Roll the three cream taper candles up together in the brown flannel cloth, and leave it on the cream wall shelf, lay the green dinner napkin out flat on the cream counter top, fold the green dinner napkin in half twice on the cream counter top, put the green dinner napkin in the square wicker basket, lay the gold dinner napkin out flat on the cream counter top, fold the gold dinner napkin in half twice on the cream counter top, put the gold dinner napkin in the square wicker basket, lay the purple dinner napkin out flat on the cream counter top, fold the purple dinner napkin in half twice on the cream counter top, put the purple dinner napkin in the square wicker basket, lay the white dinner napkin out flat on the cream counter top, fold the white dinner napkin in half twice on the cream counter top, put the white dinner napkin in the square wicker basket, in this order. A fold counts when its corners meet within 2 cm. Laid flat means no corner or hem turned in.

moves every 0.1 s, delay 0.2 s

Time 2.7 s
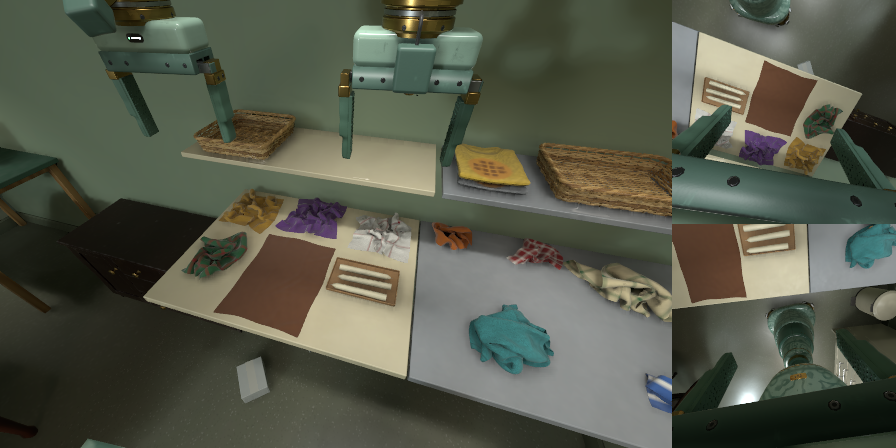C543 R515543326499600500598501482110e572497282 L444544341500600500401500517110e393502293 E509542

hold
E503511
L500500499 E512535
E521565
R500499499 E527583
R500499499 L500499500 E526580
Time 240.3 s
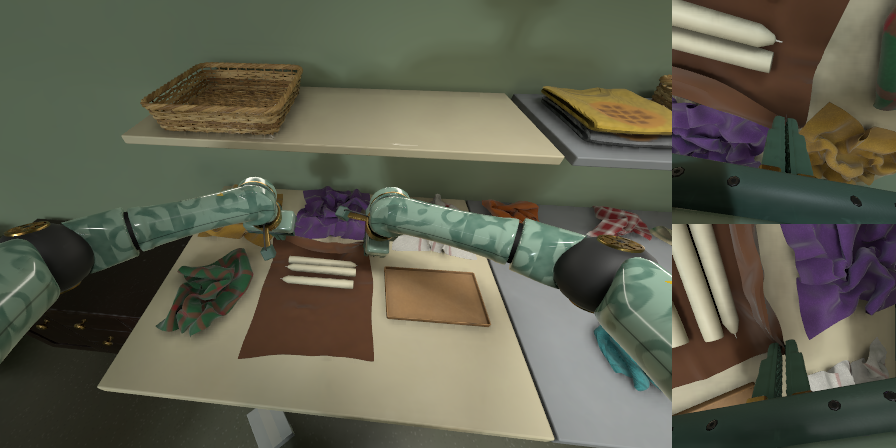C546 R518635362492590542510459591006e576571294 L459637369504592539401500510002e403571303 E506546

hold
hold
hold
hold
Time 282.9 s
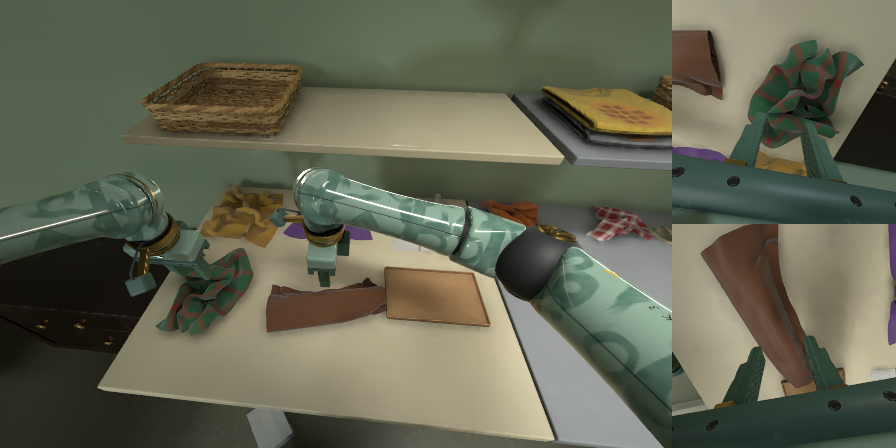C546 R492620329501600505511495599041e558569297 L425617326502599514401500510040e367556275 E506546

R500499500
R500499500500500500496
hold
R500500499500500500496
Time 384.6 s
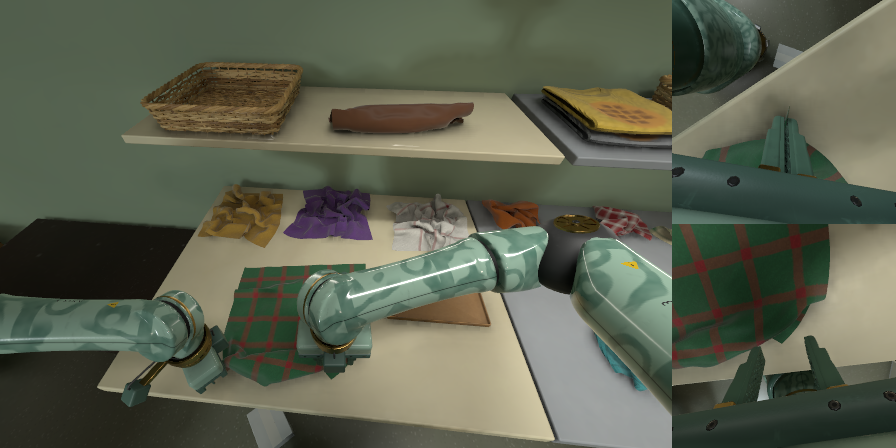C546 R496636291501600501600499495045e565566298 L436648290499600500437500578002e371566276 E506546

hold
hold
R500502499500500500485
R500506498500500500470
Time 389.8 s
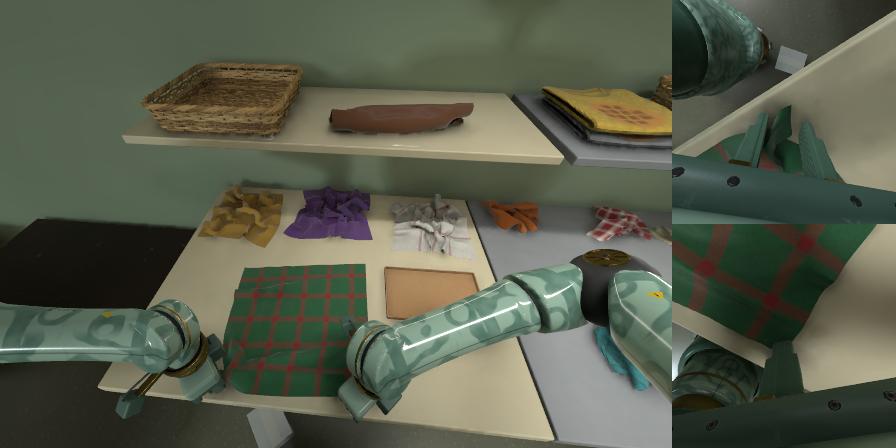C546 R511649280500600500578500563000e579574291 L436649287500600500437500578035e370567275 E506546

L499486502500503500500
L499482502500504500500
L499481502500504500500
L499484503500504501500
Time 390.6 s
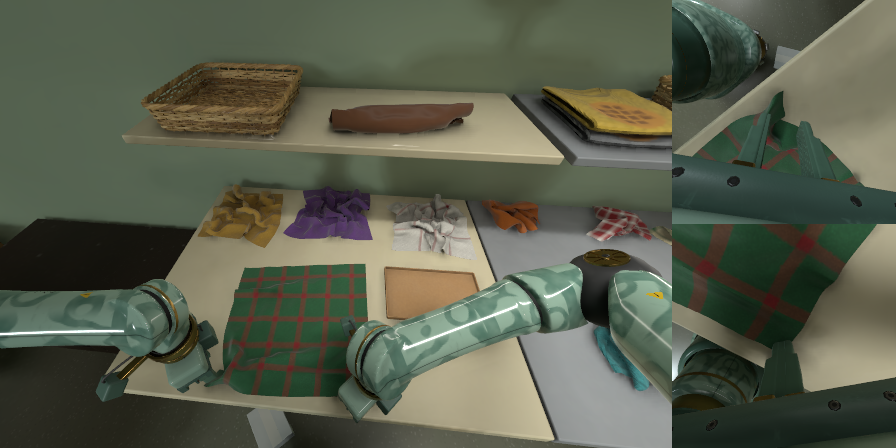C546 R511649280500600500578500563000e579574291 L435639289499600500446500584031e369562274 E506546

L502499523503515501496
L502499528503517502500
L502500532504517502496
L503500535504518501500
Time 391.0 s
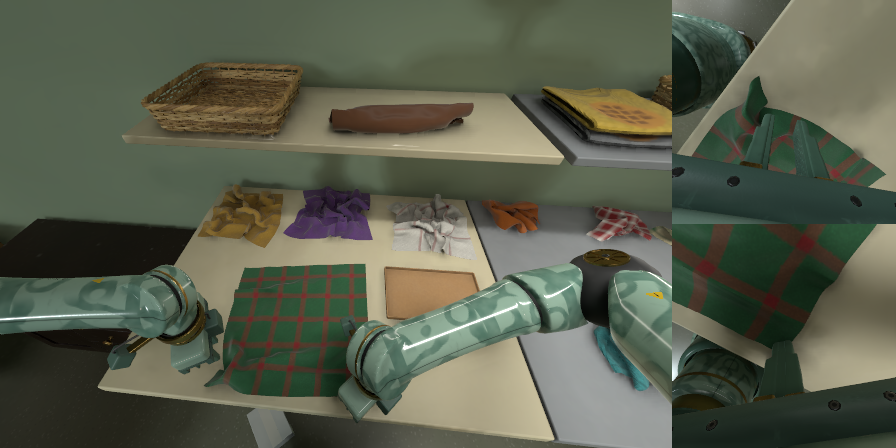C546 R511649280500600500578500563000e579574291 L436639298498600504464496593023e370562277 E506546

L503500537504518501496
L503500539504518502500
L504500539504519502497e511499515
L504500538504519502500
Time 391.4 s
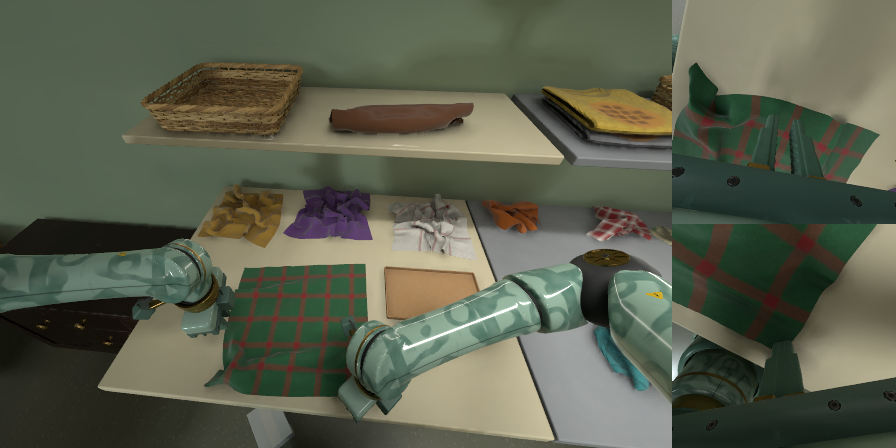C546 R511649280500600500578500563000e579574291 L437639313498600510491490599015e374562282 E506546

L503499538505518502497
L504500536504517501500
L504500533504516501500
L503500529504514501500
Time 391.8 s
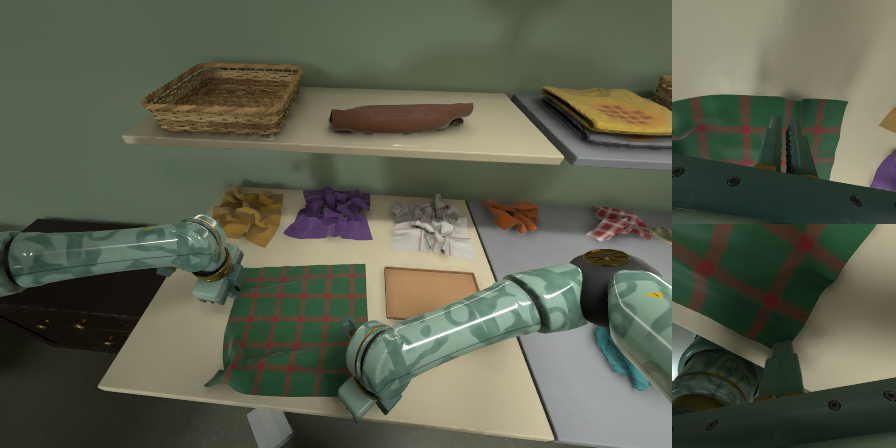C546 R511649280500600500578500563000e579574291 L439639330499599516519485597007e379563288 E506546

L502500525503513501493
L502501519503511501500
L501502514502508501500
L501504510
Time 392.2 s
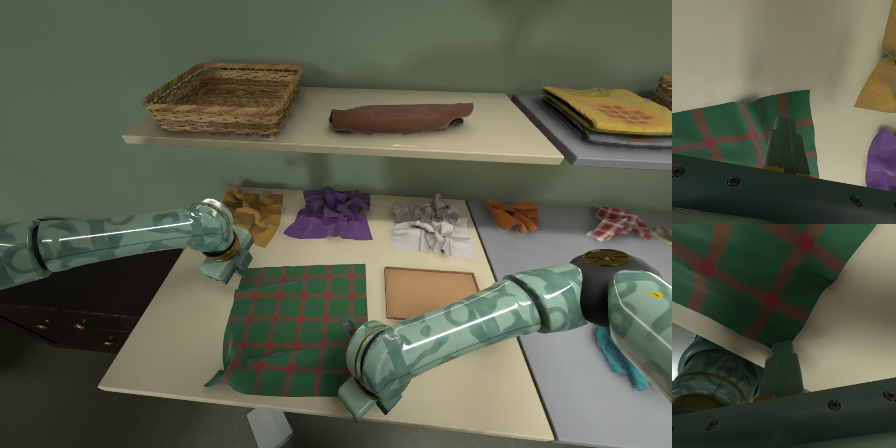C546 R511649280500600500578500563000e579574291 L440640342501598519539482590000e383564292 E506546

L502507508501501500500
L501511507
L501513506
L501513505
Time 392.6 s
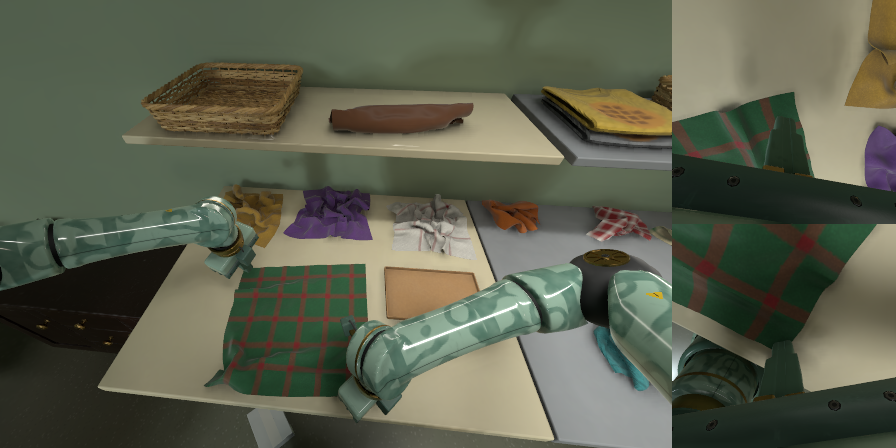C546 R511649280500600500578500563000e579574291 L441642346502598521544481588000e385565294 E506546

L500513504
L500511504
L501508503
hold
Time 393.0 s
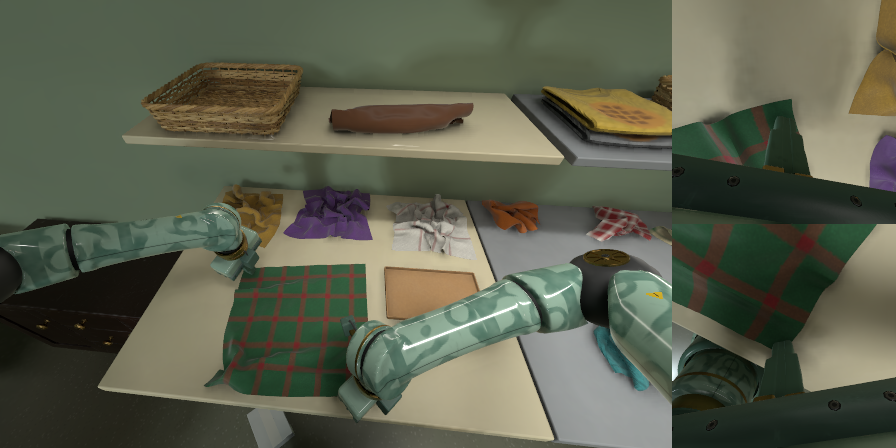C546 R511649280500600500578500563000e579574291 L441648349502598521544481588000e388568294 E506546

hold
L500501500
L500501501
L501501503
L501501506
L502501508
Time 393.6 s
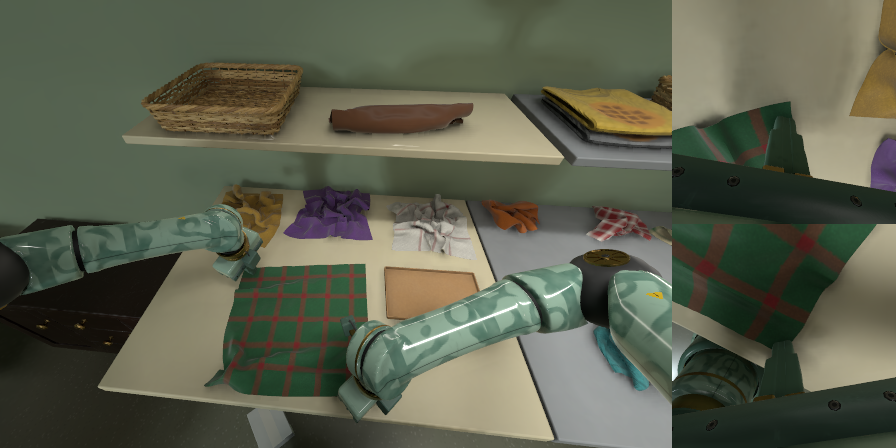C546 R511649280500600501578500563000e579574291 L441650350502598521544480588000e389569295 E506546

L502501509
L502501510
L502501511
L503501511
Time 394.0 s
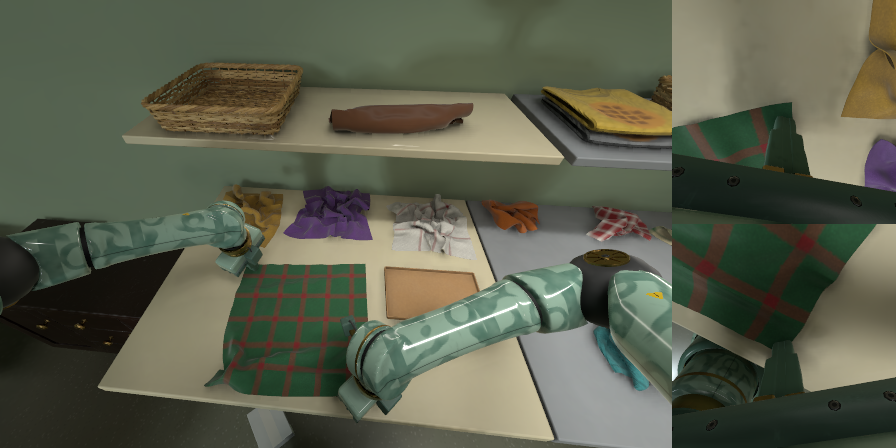C546 R511649280500600501578500563000e579574291 L442650353502598521544480588000e391570296 E506546

L502501511
L502501510
L502501508
L501501506
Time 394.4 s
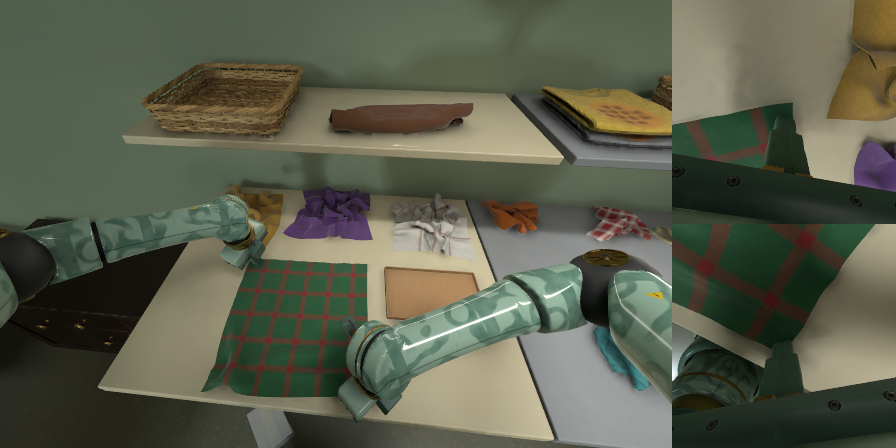C546 R511649280500600501578500563000e579574291 L443650357502598521544481588000e394570299 E506546

L501501504
hold
hold
hold
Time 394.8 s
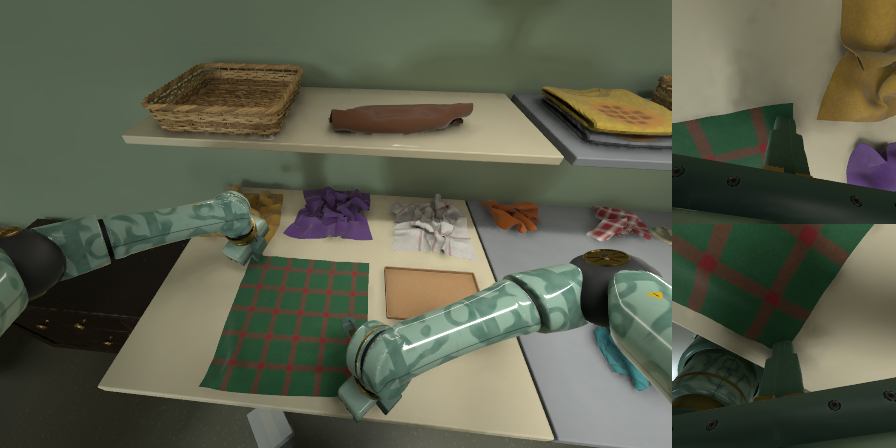C546 R511649280500600501578500563000e579574291 L443650360502598521544481588000e396570300 E506546

R501498500 L500498500
R501494500 L500494499
R500489501 L500489499
R500486502 L499486498
R500486502 L499486497
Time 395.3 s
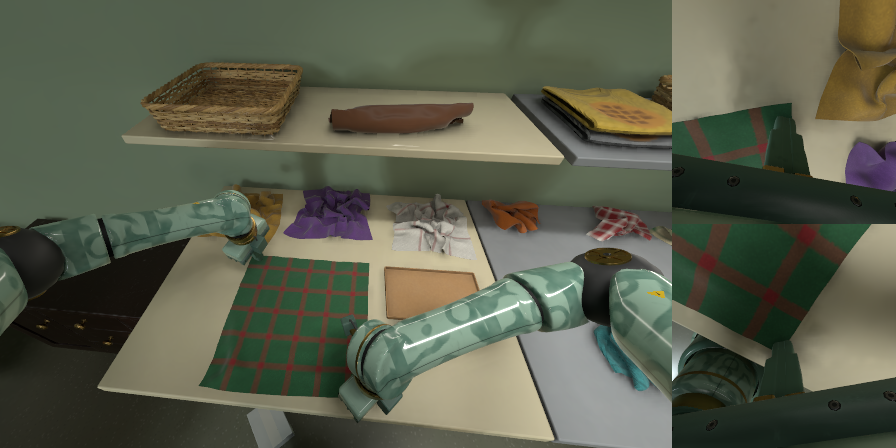C546 R511648280500600500578500563000e579574291 L443649360502598521544480588000e396570299 E506546

R501488503500499500510 L500487496500500500510
R501491505500496500508 L499490494499498500508e495491500
R500493509500493500510 L499493491498497500507
R499494513500490500500 L498494486497496499500
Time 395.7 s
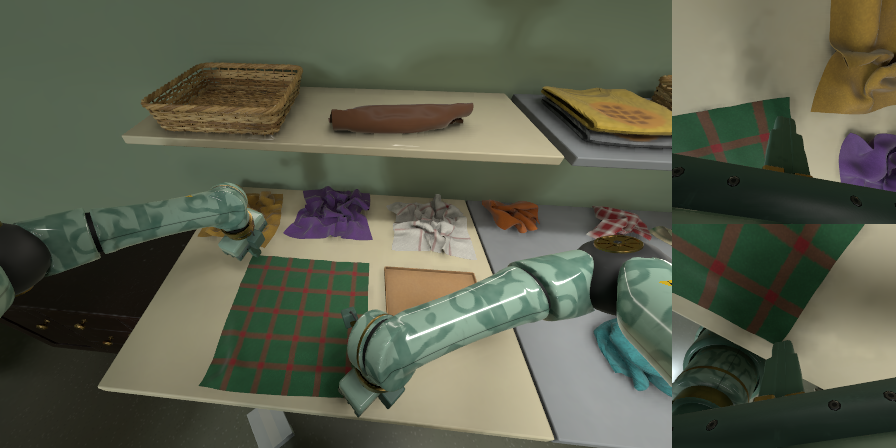C546 R511643281500600500578500563000e580569293 L443643359502598521544480588004e393567299 E506546

R499494518500488500506 L496495482496495499505
R499495522500487499500 L496495478496494500500
R499496524500485500505 L496495475496493500505
R499495527500484500500 L496495474495493500500
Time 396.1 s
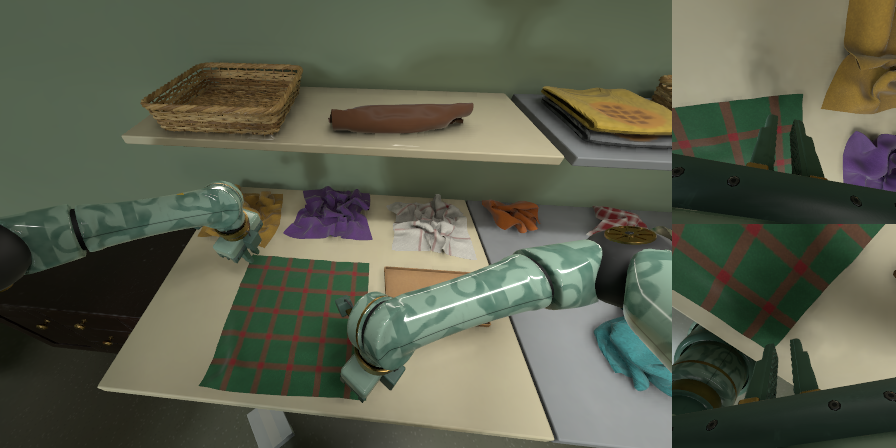C546 R511640287500600500568500573015e580566294 L442640353502598518538483591016e390564298 E506546

R499495528500484500506 L495496472495493500506
R498496529500484500500 L495496471495493500500
R499497528500485500505 L495496472495493499505
R499497527501485500500 L495497474495493499500
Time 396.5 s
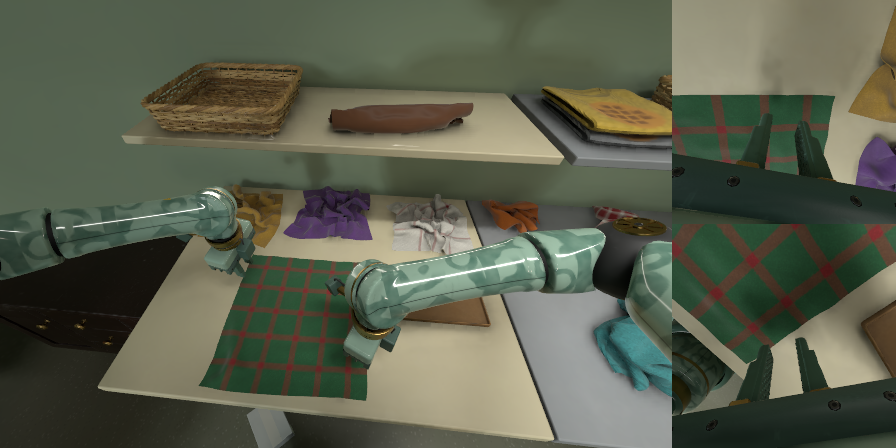C546 R511638298500600500549500587026e580564295 L440638342500599512528489595027e385562294 E506546

R499497525501485500505 L496498475496494500505
R499497522500486500500 L497498478496494500500
R499498518500488500505 L497498482496494500505
R499499512501489500500 L497498487496495500500
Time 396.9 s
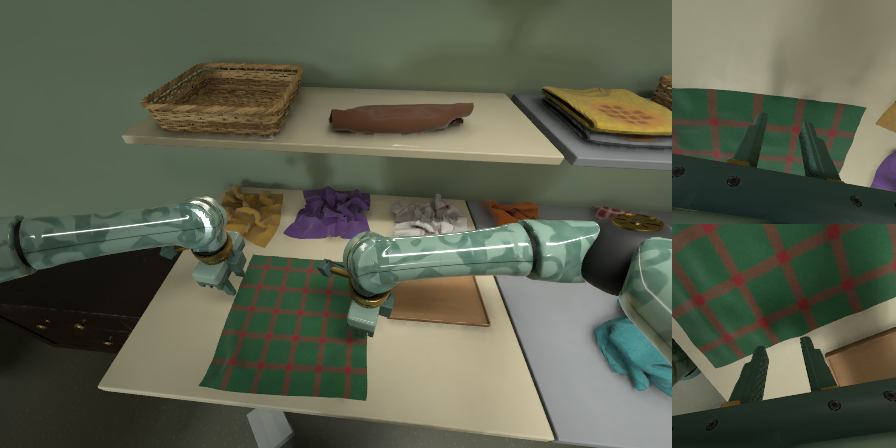C546 R511637310500600500528500596036e578563296 L438637331500600506518495598037e380561290 E506546

R500499508501491500500 L498499491497497500500
R500499504 L500499496499498500500
R500500501500499500500
hold
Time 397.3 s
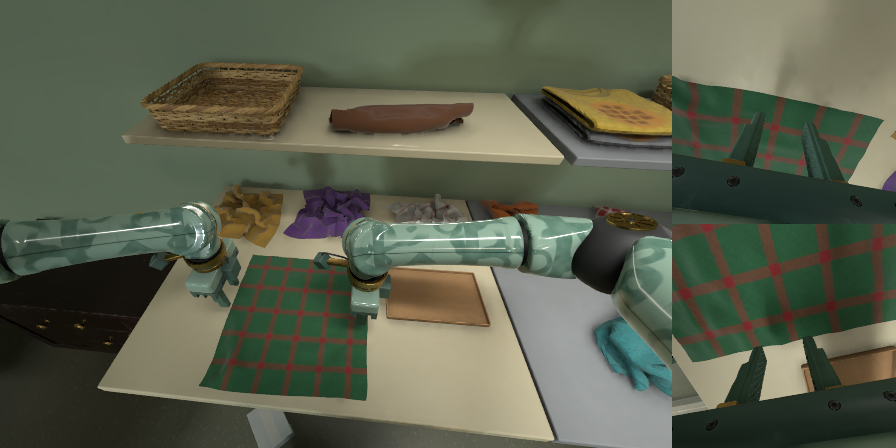C546 R510636316500600500512500599041e577563296 L437636325500600501511499599042e378560289 E506546

hold
R501504500 L499505498
R502509500 L499510497
R502515500 L498516496
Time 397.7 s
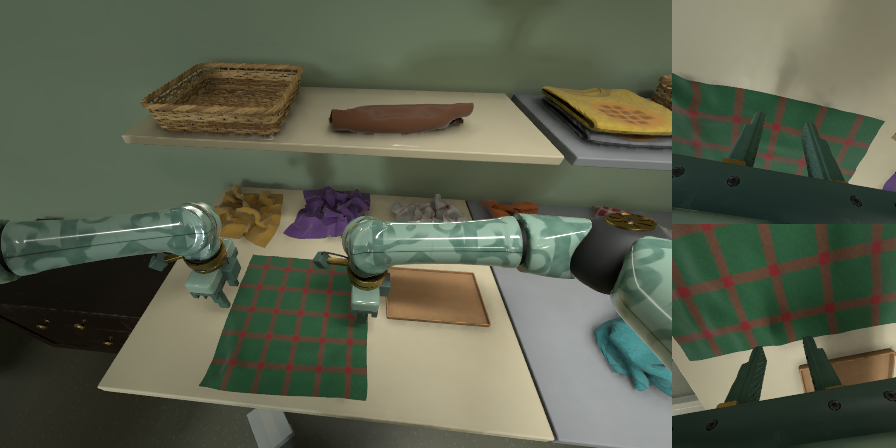C546 R510636317500600500511500599041e577564296 L437636325500600501510500599042e378560289 E506546

R503519501 L498520496
R503519501 L498520496
R502516500 L499517497
R500513499 L500513498
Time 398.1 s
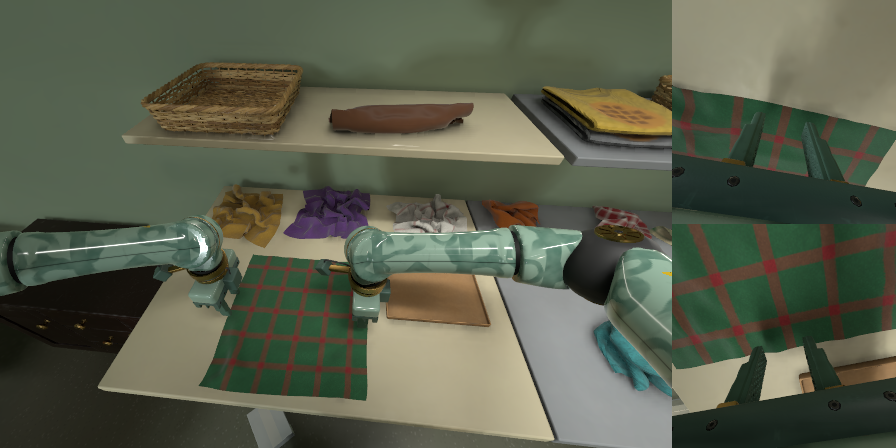C546 R512643317500600500511500599041e577567295 L436644323500600500510500599042e379563288 E506546

R500510500 L500510499
R500507500 L500507500
R500504500 L500505500
hold
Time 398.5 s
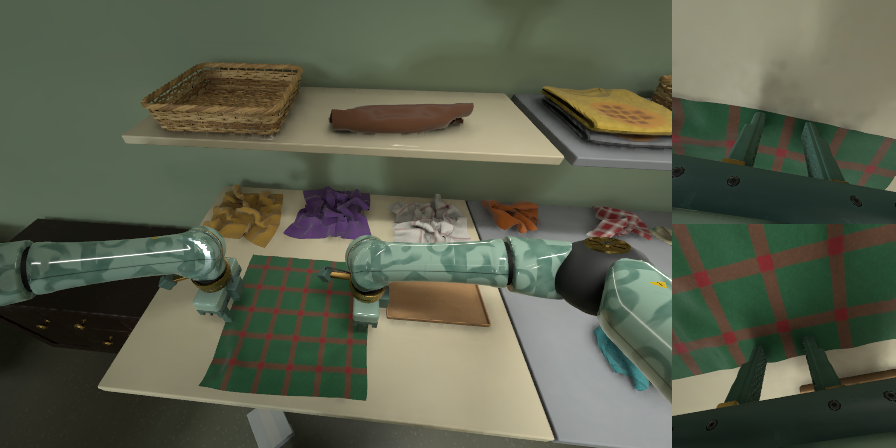C546 R512649317500600500511500599041e576571294 L436649322500600500510500599042e380566288 E506546

hold
R500502499500500500492 L500502499500500500492
hold
R500502500500500500503
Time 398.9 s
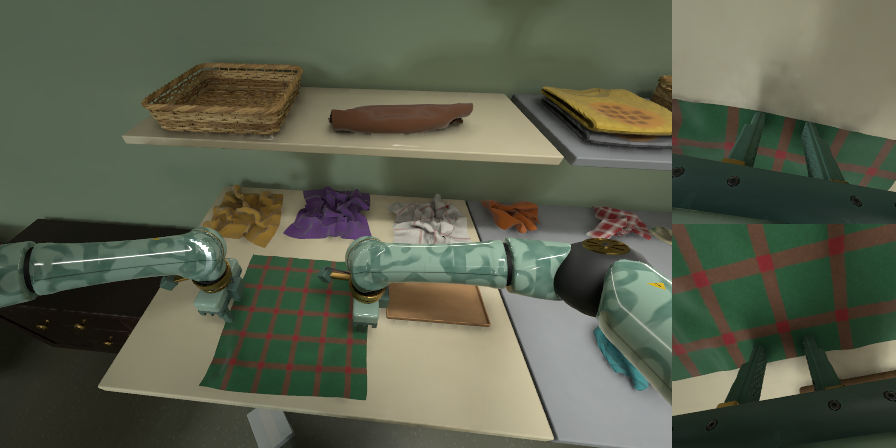C546 R512649318500600500511500599039e576572294 L436650323500600500510500599042e380566288 E506546

L500502500500500500503
hold
hold
R500502499500500500491 L500501500500500500491
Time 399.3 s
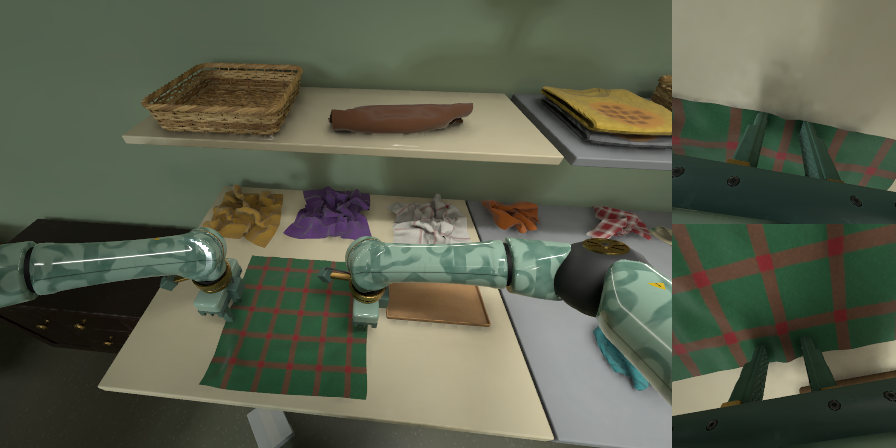C546 R512649318500600500511500599036e576572294 L436650323500600500510500599037e380566288 E506546

hold
R501502500500500500503 L500502500501500500503
hold
hold
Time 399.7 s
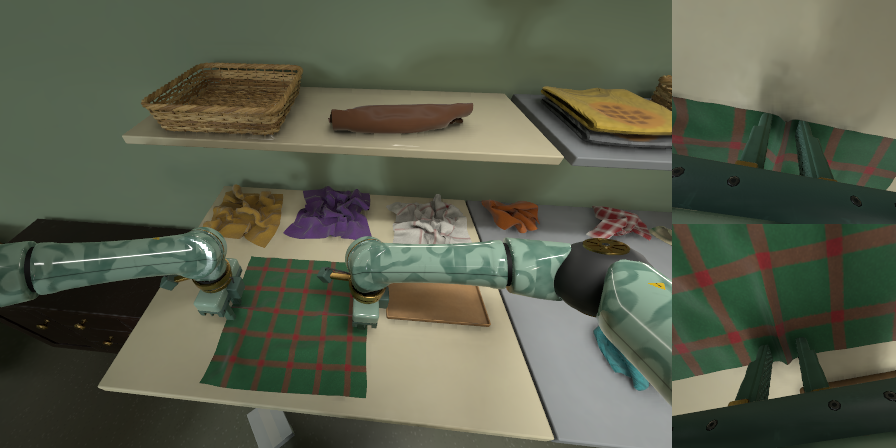C546 R512649317500600500511500599028e576572294 L436650323500600500510500599028e380566288 E506546

R500502499500500500492 L500502500500500500492
hold
R500502500500500500503 L499502500500500500503
hold
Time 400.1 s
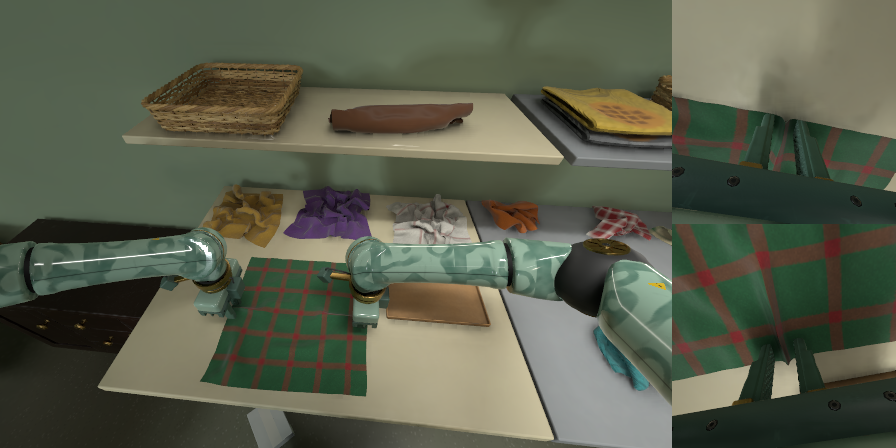C546 R512649318500600501510499599023e576572294 L436650323500600500510500599023e380566288 E506546

hold
R501502499500500500490 L500502500500500500490
R501502499500500500490 L500502500500500500490
L499501500500500500495
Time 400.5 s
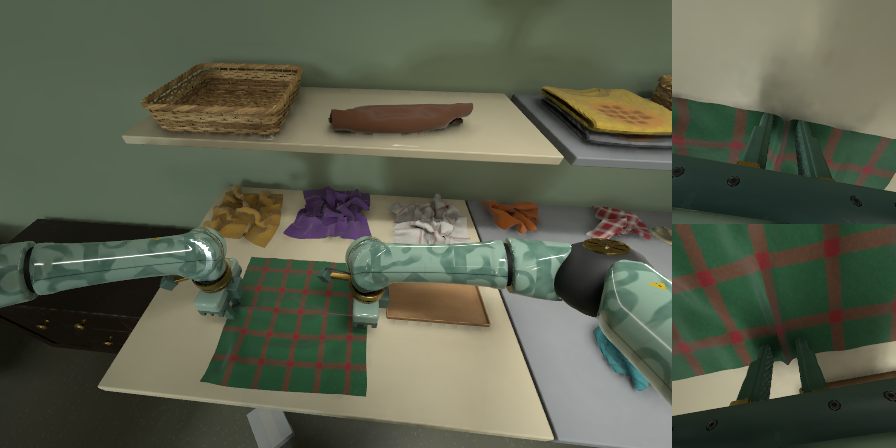C546 R512649318500600501510500599026e576572294 L436650323500600500510500599026e380566288 E506546

R500502500499500500504 L499501500500500500504
hold
hold
R500502500500500500492 L500502500500500500492
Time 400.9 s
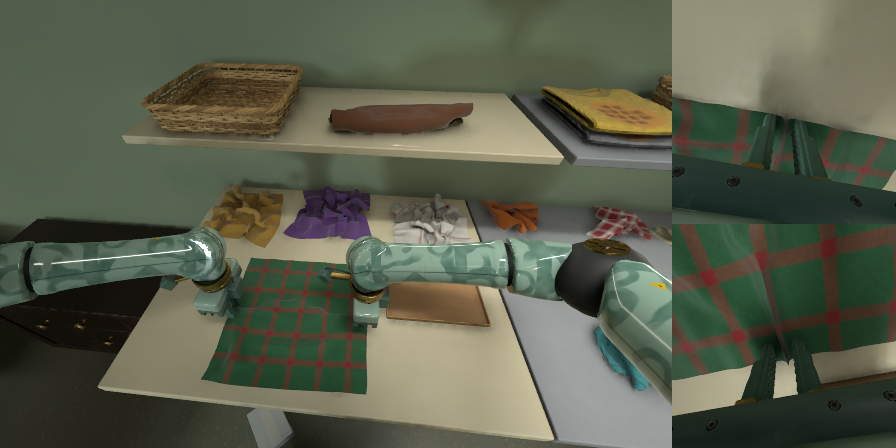C546 R512649317500600500510500599020e576572294 L436650323500600500510500599020e380566288 E506546

hold
hold
hold
R500502499500500500497 L500501500500500500497
R500502499500500500497 L500501500500500500497
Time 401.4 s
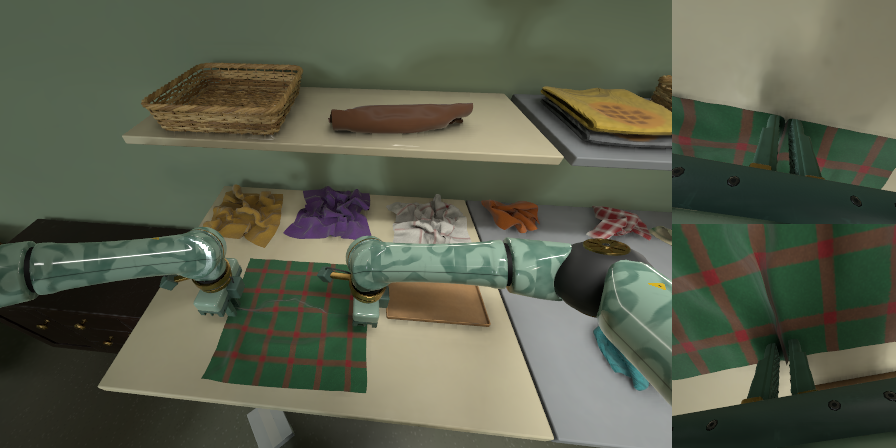C546 R512649318500600500510500599012e576572294 L436650323500600500510500599012e380566288 E506546

hold
R501502499500500500495 L500502499501500500495
hold
hold
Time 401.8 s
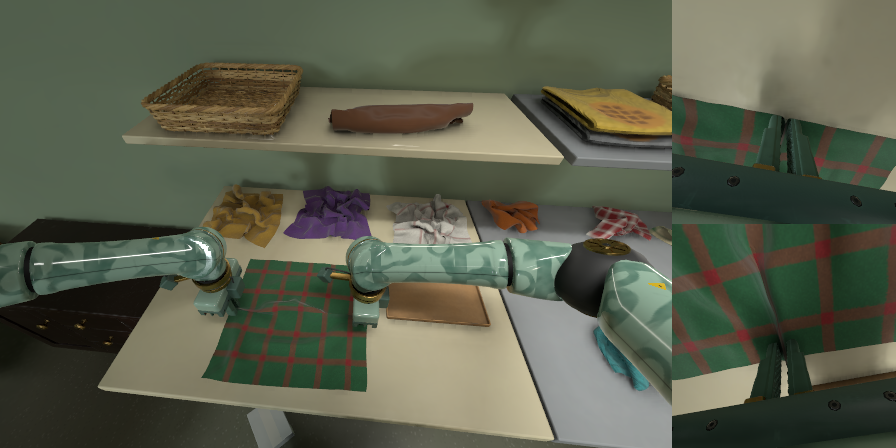C546 R512649318500600500510500599008e576572294 L436650323500600500510500599009e380566288 E506546

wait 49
R501500500 L500499500
R501498500 L500497500
R500493500500499500500 L500492501500499500500
R500488500500498500500 L500488501
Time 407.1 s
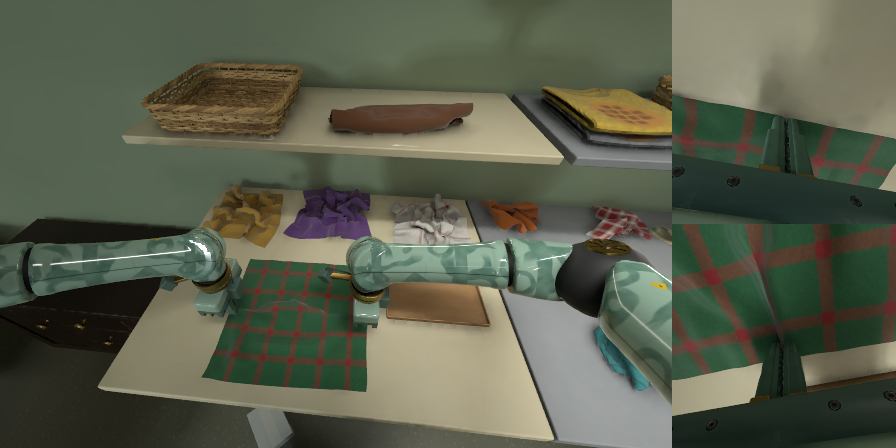C546 R512649317500600500510500599002e576572293 L436650323500600500510500599002e380566288 E506546

R500485501 L500486501500498500500
R501484502500499500500 L500485501
R501484502500498500500 L500484502500499500500
R500484502 L500484502500499500500
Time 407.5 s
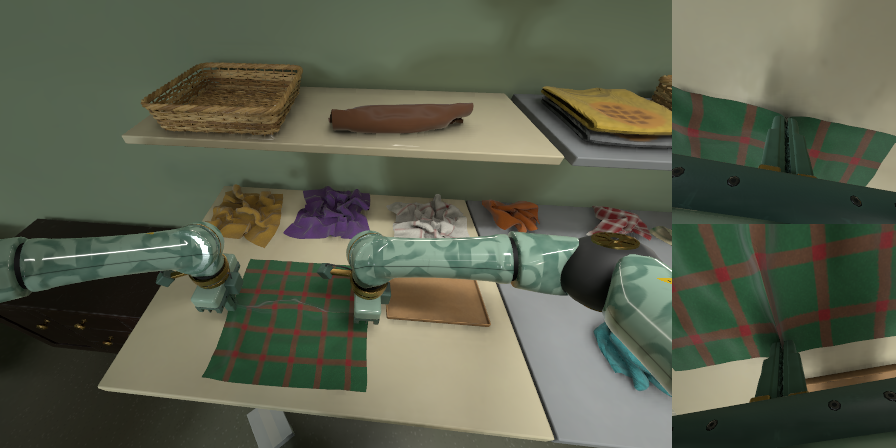C546 R512645318500600500509500600002e577569294 L436646323500600500508500600002e379564288 E506546

R500485503500499499500 L500484503
R501484505501500499500 L501484504501499500500
R501483507502500500500 L500483507502500500500
R501481508502500500500 L501482509502500500500
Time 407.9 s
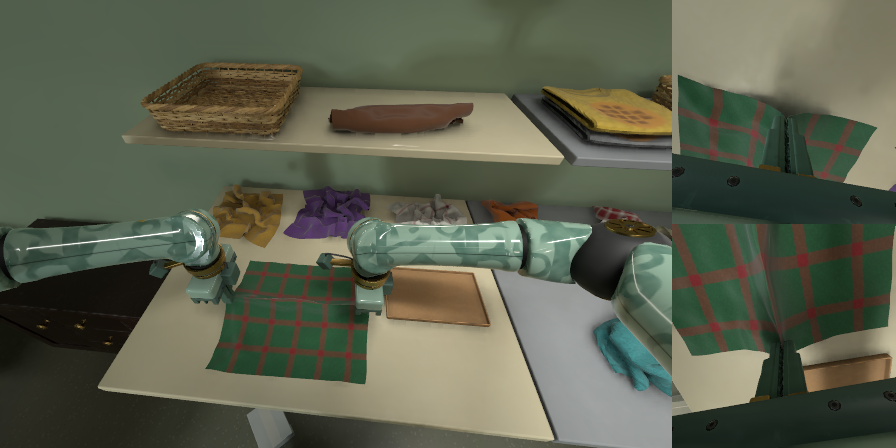C546 R512638319500600500507500600002e578565295 L436639324500600501507499600002e378561288 E506546

R501480510502500500500 L501480510502500500500
R501480512503500500500 L501479511502500500500
R501480513 L501479512502500500500e501488505
R501479513502500499500 L502479513503500500500
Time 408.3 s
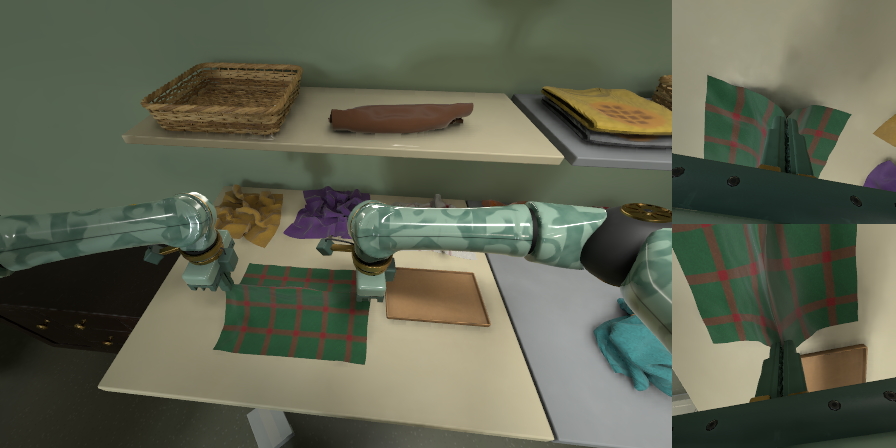C546 R513630323500600503507497600002e578560296 L436631328500600504507496600002e377558288 E506546

R501479514503500499500 L501479514
R501479514503500500500 L501479514502500500500
R501480513502500500500 L502480513502500500500
R502482513502500500500 L502481512503500500500
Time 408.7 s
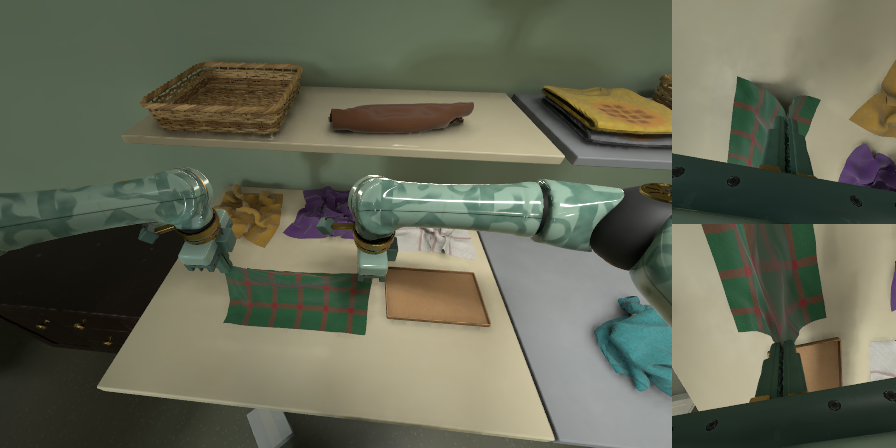C546 R513621328501600507507493600002e578554298 L437621334500600507507493600002e378553290 E506546

R501483512502500500500 L501483512
R501485511502500500500 L501484511502500500500
R501487509502500500500 L501487509502500500500
R501490507502500500500 L501490507502500500500
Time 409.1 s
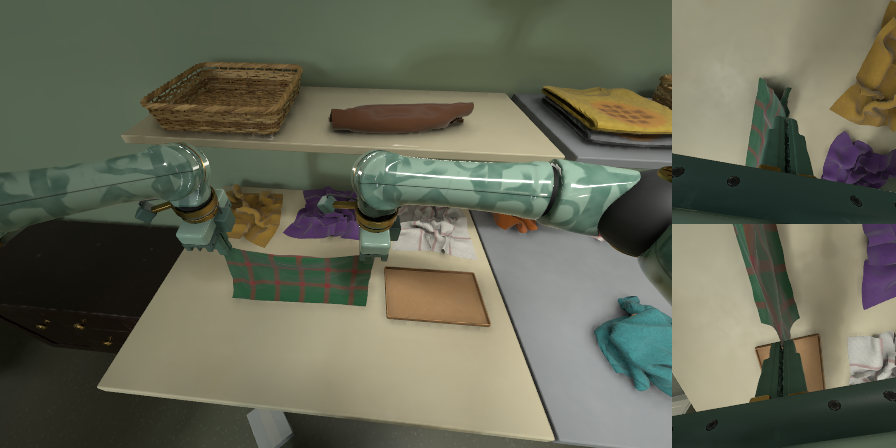C546 R514613334501599510507490599002e578549298 L437613339501599510507490599002e379550292 E506546

R501492505502500500500 L500492505502500500500
R500495504502500500500 L500495504
R500497502 L500498502501500500500
hold
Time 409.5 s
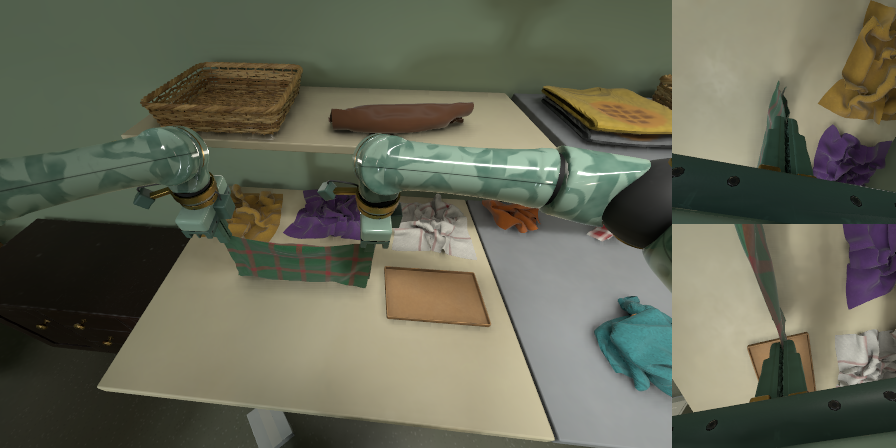C546 R514608337501599513507487599002e578547298 L438609343501599513507487599002e380548293 E506546

L500499499
hold
hold
hold
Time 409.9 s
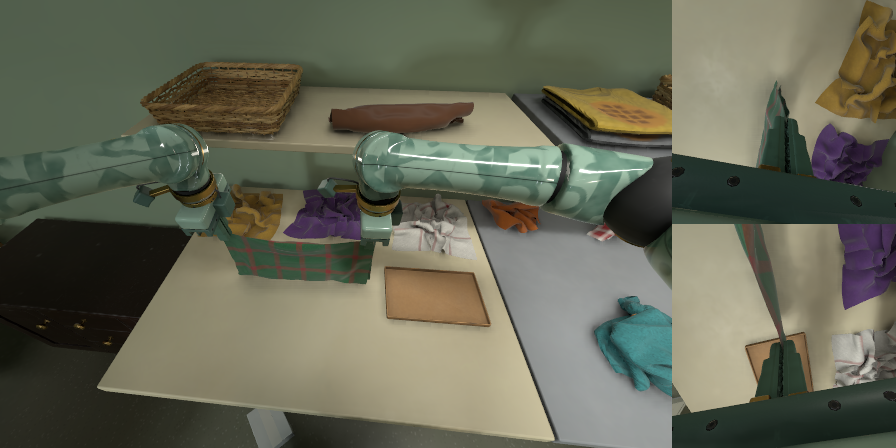C546 R514608338501599514507486599002e578546298 L438608343501599514507486599002e380548293 E506546

hold
L500499498
hold
hold
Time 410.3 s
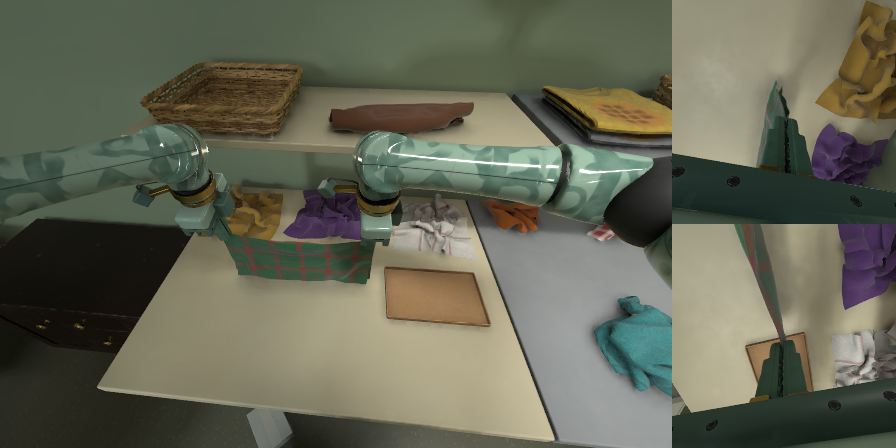C546 R514608338501599514507486599002e578546298 L438608343501599514507486599002e380548293 E506546

L500500500
hold
hold
hold
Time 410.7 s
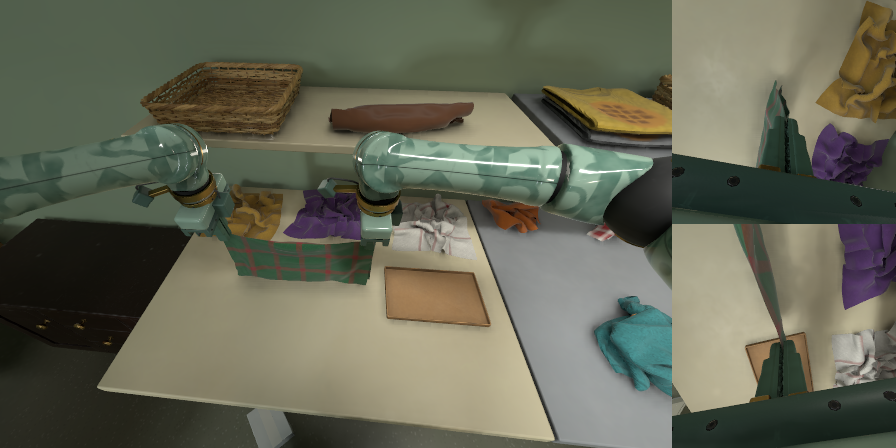C546 R514608338501599514507486599002e578546298 L438608343501599514507486599002e380548293 E506546

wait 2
R500500503502500500500 L501500503502500500500
R501500507504500500500 L501500507504500500500
R502501512505500499500 L501500512505500500500
R502501514505500499500 L501501514505500499500
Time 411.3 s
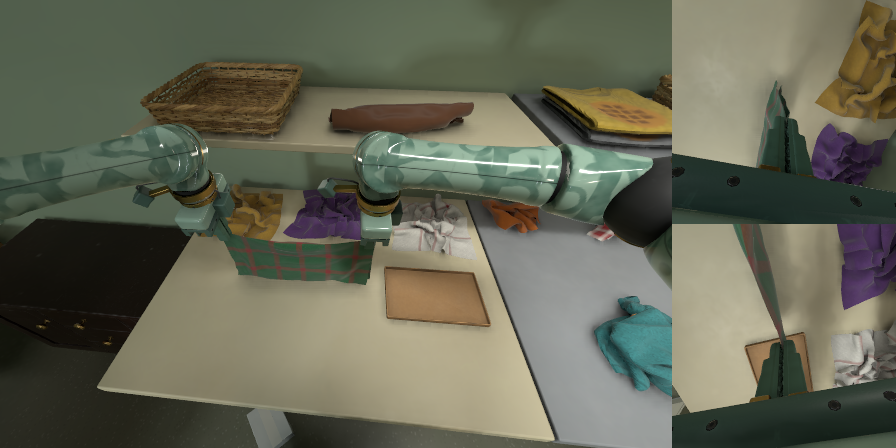C546 R514608339501599515507485599002e578546299 L438608344501599515507485599002e380548293 E506546

R501502513505500500500 L501502513505500499500
R501503509505500500500 L501503509505500500500
R501504503 L501504503
R500505498502500500500 L500505498502500500500
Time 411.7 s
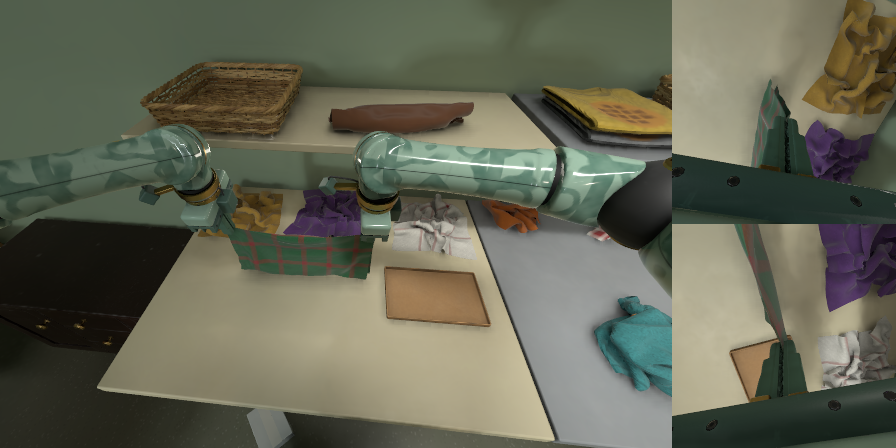C546 R515608344502598522507478597002e577548299 L438609349502598522507478597002e381550293 E506546

R499507495 L499507495
R499509493 L499509493
R500510491501500500500 L500510491501500500500
R500510491 L499511491
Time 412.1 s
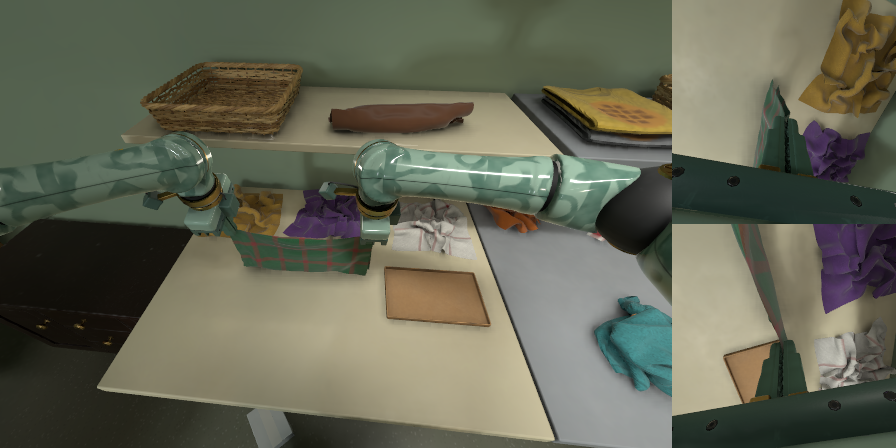C546 R515611344502597525506475597002e578549298 L438612349501597525507475597002e380551293 E506546

R499511490501500500500 L499511490501500500500
R499511489502500500500 L499511489502500499500
R499511488 L499511488
R499512487501500500500 L499511487502500500500
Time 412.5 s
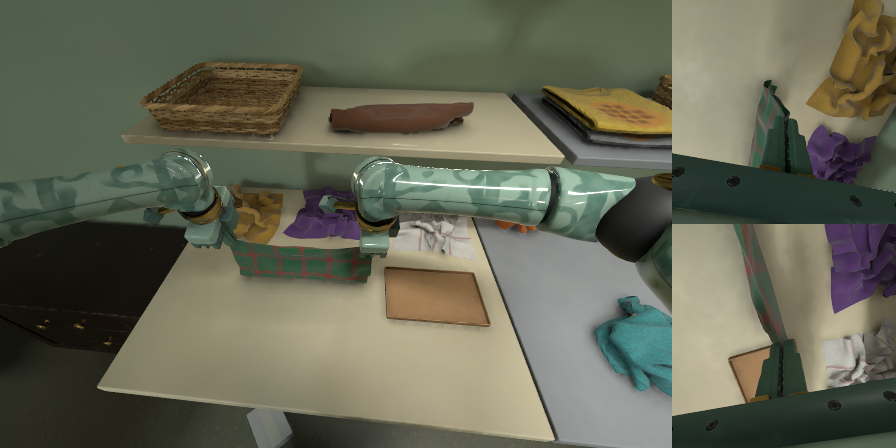C546 R514616341502597526506474596002e579552298 L438616346501597526507474596002e379553291 E506546

R499513486502500500500 L499513486502500500500
R499513485502500500500 L499513485502500500500
R499513484502500500500 L498513485502500500500
R499513484502500500500 L498513485502500500500
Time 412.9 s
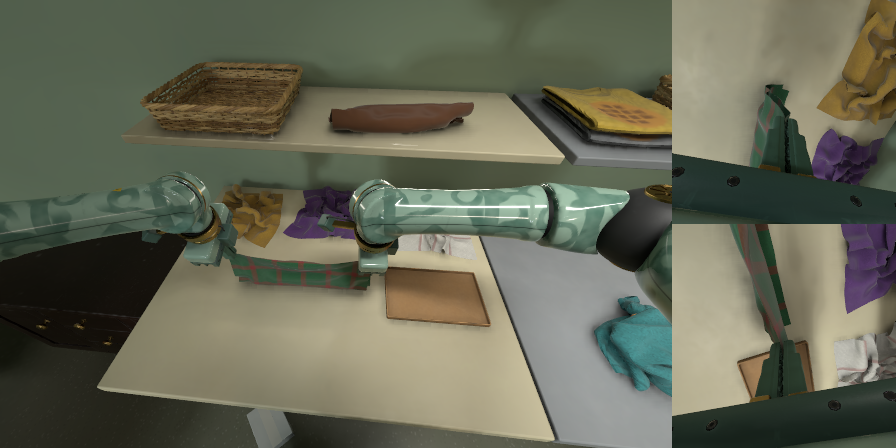C546 R514621335502596529507471596002e580555297 L437622340502596529506471596002e376555287 E506546

R498512485502499500500 L499513485502500500500
R499512486502499500500 L499513486502499500500
R499513486502500500500 L499512486502500500500
R499513486502500500500 L499513486502500500500
